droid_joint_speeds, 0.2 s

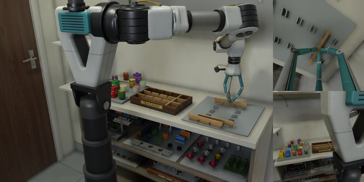R joints 90 45 -117 79 95 -64 35, 638 -369 43, 0 0 -100, 100 -4 0, 2, tips 0 -9 198, 4 5 197, -4 5 197. Torso joints 496. Base. Camera -679 -682 604, 77 53 -36, 55 -83 -4

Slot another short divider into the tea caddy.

[0.16, 0.09, 0.06, 0.19, 0.00, -0.18, 0.08, 0.75, 0.000, 0.008, -0.005, -0.012, -0.010, -0.015, 0.007, -0.008, -0.007, 0.000, 0.000, 0.000, 0.00]
